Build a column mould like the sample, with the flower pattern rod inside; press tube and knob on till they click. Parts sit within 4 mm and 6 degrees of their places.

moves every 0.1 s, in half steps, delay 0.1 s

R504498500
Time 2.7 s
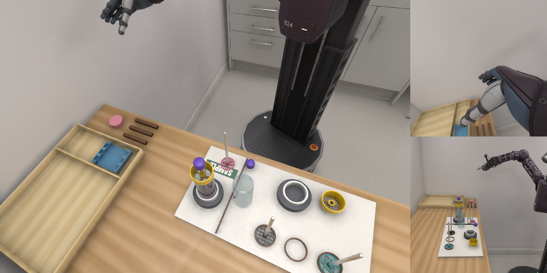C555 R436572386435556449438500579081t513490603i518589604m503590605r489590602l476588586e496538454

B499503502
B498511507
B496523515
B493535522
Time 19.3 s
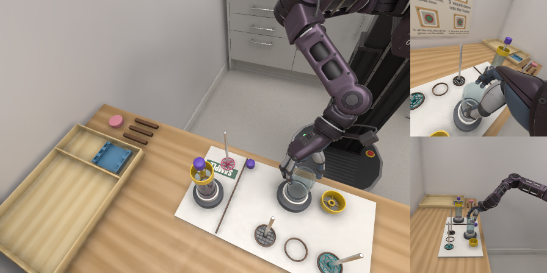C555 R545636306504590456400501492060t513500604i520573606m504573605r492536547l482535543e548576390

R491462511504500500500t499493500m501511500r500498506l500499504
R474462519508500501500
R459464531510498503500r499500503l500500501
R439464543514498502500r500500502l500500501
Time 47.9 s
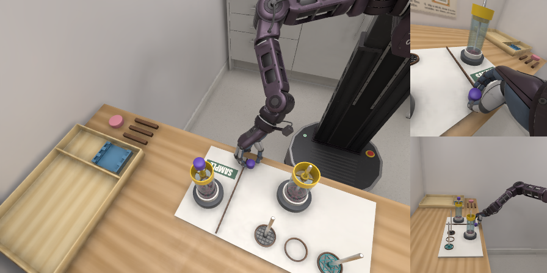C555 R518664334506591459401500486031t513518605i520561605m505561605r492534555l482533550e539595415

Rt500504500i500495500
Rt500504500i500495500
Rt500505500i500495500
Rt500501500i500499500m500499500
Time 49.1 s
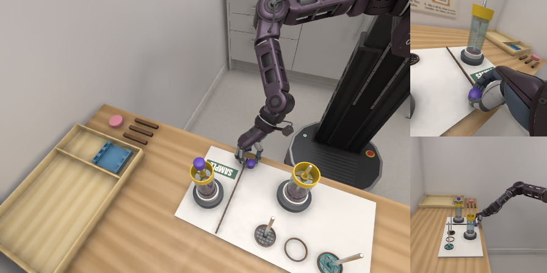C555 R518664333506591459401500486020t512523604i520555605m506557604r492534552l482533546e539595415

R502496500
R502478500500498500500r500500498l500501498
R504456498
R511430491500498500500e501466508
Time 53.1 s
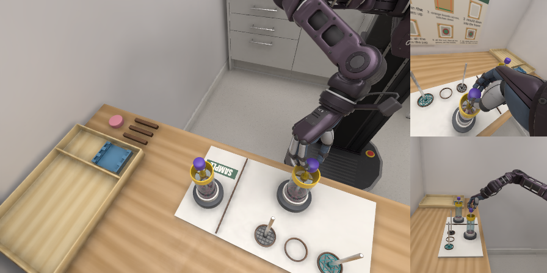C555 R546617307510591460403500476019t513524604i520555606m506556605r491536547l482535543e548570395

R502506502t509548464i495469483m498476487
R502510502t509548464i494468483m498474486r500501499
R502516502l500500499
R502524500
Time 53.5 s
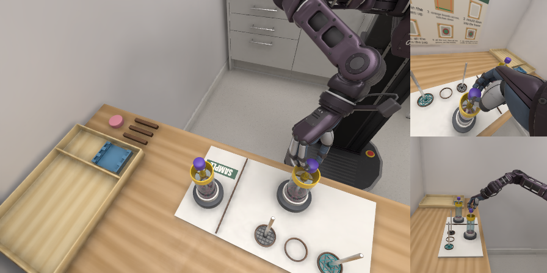C555 R546618307510591460403500476017t512526604i521555605m506556605r491535548l482535544e547570396

R502530500t510547463i495468482
R502534500t509547463i495470484m498473484
R502540498
hold
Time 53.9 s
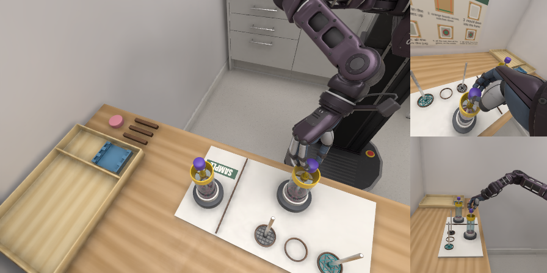C555 R546618307509591459403499476017t513526603i521555606m505557605r491536547l481535543e547571396

hold
R500516496t508545467i495470486m498474486
R500494496t506541474i495474488m498477488
R499480494t505535481i496478491m499480491r500500499
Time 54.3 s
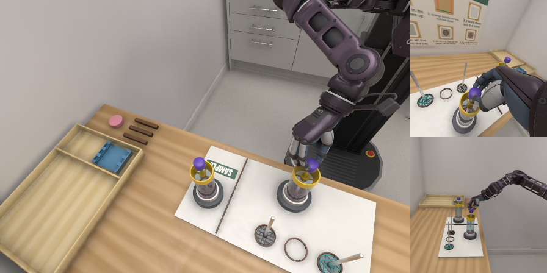C555 R546618307509591459403499476017t513527603i521556606m506557605r491536547l481535543e547571396

R502470498t504528487i497482493m500484493l500501499
R506464501t504520493i497486496m499488496
R506466501t504513496i497490497m498492497e504480504
R504480502t504512497i497492498m499493498l501500500
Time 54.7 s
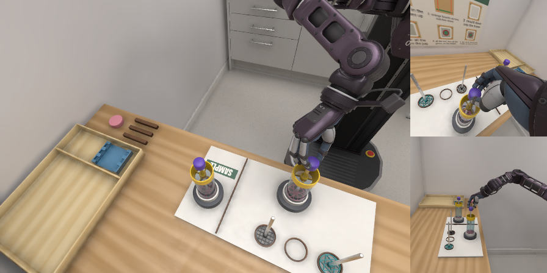C555 R545614307510591460403500476018t511526604i522555606m506557605r491536546l481536542e548569396

Rt504512497i498493498m500495498
Rm500496499
Rt502513496i499494498m500497499r500500501
hold
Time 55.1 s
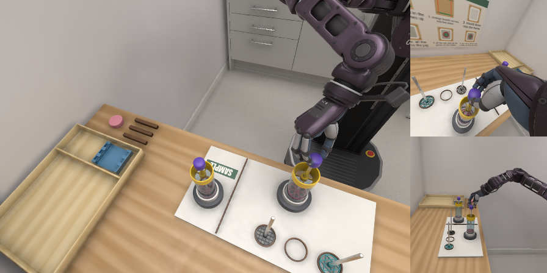C555 R546611307510591460403500476019t513524605i521555606m505556605r491536546l482536542e548567396

R502506500
R502518500t501511497
R502526500
R504526502
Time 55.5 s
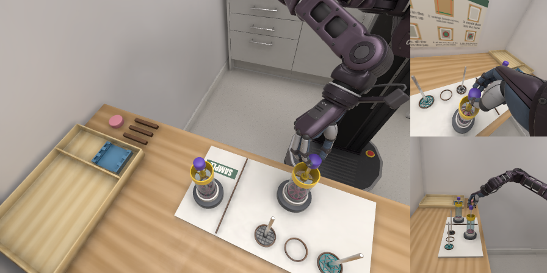C555 R545613307510591460403500476019t513524604i521556606m505557605r492536547l482536542e548567396

R504518502
R502512502
R502506502
hold
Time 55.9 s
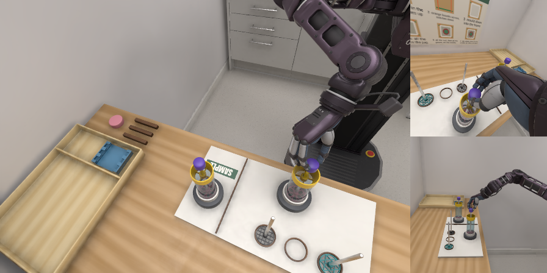C555 R545617307510591460403500476019t513524604i521556606m505557605r492536547l482536542e547569396

hold
hold
R504498500500504500500t501506499i499497500m500498500
R504496500500506500500t501500500i500499500m500499500
R504496500498508500500t500498500i500502500m500502500
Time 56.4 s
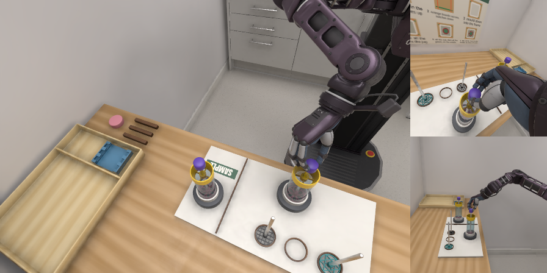C555 R546618307510591460403500477020t513524604i521556606m505557605r492536547l482536542e548569395

R504494502498508500500t500496500i500504500m500504500
R502488504500506500500t500490500i500511500m500511500r500500501l500499501
R502476504t500478500i500522499m500522500r500500503l500499502
R501456508t500471499i499525499m500527500r500499504l501498505e505474511
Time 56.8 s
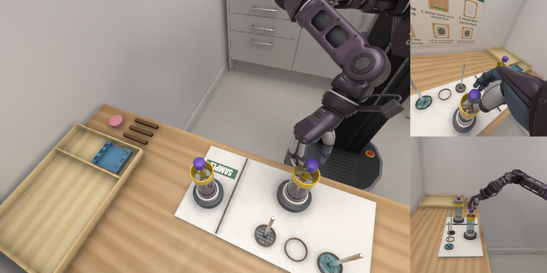C555 R546617307508591459402500481029t513520605i521560606m505561605r492536547l482536542e548569395

R502438516r500498506l500499503e511456521
R499416526i499510499m500510499l501499505e510450531
R498406532t500496499i500504499r500500503e510450537
R496414533r500500502e512454537
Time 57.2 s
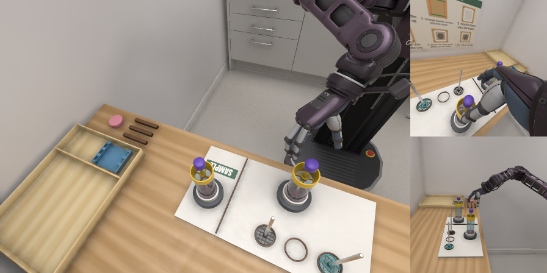C555 R545603310508591460402500481081t513491604i520586605m506587605r492534553l482533547e550559400

R499432526e511464529
R502460516i500501500l500500501
Rr500499501
hold
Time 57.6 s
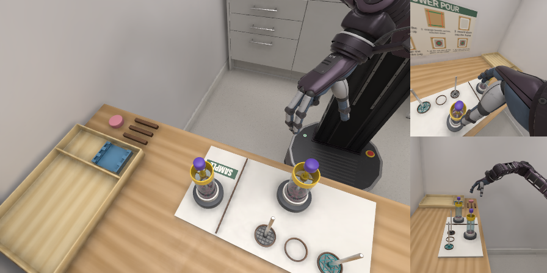C555 R544592315508591459402500481081t513491604i520587604m506587605r492534555l482533549e552554404

R502500500
hold
hold
hold
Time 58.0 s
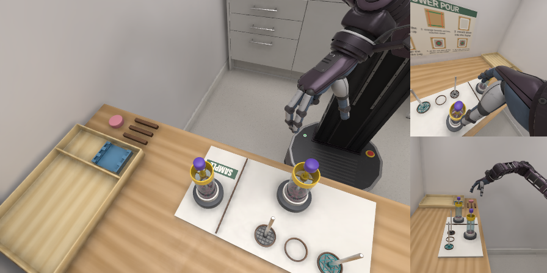C555 R544591315508591460402501481081t513491604i520588605m506587605r492534556l482533550e551554404

hold
hold
hold
hold
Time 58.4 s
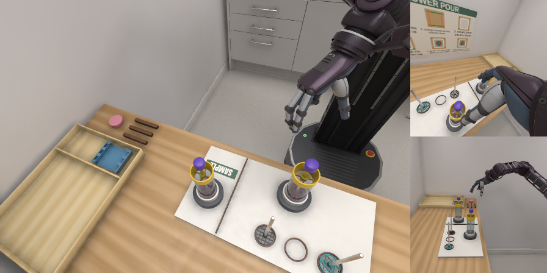C555 R544592315508591460402501481081t513491604i520588605m506587605r492534556l482533550e551554404

hold
hold
hold
hold
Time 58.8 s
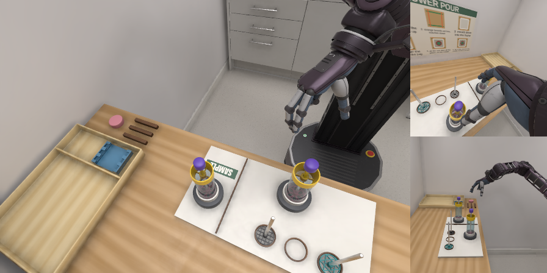C555 R544592315508591460402501481081t513491604i520588605m506587605r492534556l482533550e551554404

done
